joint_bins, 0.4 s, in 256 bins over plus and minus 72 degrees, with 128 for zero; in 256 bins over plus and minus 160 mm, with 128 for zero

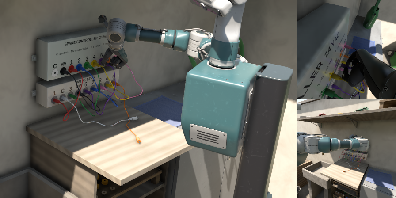R joints 85 60 -82 84 53 -93 141, 631 -431 209, 50 6 -86, -28 -93 -23, 1, tips 18 36 106, 18 58 107, 6 46 62, -10 44 55, -22 42 51. Torso joints 729. Base. Camera -255 1251 864, 35 -86 -38, -91 -41 9

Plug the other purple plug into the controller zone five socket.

128 127 128 126 129 128 126 0 128 128 128 128 128 128 128 128 128 128 128 128 128 128 128 128 128 128 128
